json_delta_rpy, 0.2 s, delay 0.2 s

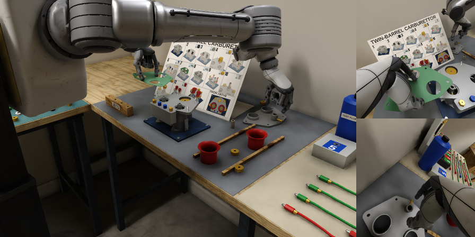R 741 -380 69, 8 18 -98, -15 -97 -19, 35, tips 13 16 134, 16 86 136, 6 47 80, -11 43 71. L 507 47 165, -5 -29 -96, -99 12 1, 32, tips 13 -18 134, 16 -83 135, 7 -48 68, -12 -47 60. Base. Camera -285 -764 537, 68 58 -45, 64 -77 -2

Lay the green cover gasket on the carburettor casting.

{"right": {"position": {"x": 0.0, "y": -0.3, "z": -0.1}, "grip": 0.34}, "left": {"position": {"x": -7.9, "y": -44.6, "z": -6.7}, "rotation": {"roll": 0.0, "pitch": -0.3, "yaw": 0.5}, "grip": 0.16}}
